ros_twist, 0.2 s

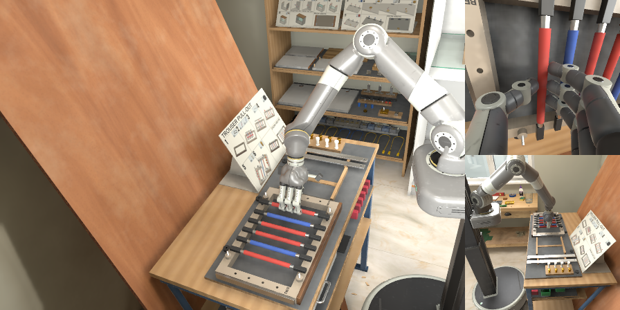R 569 11 931, 5 25 -97, 24 94 26, 11, tips 0 -18 175, 30 16 178, 0 16 178, -30 16 178. Base. Camera 372 1226 2060, 26 -78 -58, -97 -23 -12

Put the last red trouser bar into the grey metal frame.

twist: {linear: {x: -0.001, y: 0.002, z: -0.039}, angular: {x: 0.00, y: 0.00, z: 0.00}}
gripper: {position: 0.000}
thumb: {thumb_x: 0.000, thumb_y: -0.033, thumb_z: 0.013}
index: {index_x: 0.000, index_y: 0.018, index_z: 0.004}
middle: {middle_x: 0.000, middle_y: 0.010, middle_z: 0.003}
ring: {ring_x: 0.000, ring_y: 0.020, ring_z: 0.008}
cmd_vel: {linear: {x: 0.000, y: 0.000}, angular: {z: 0.00}}
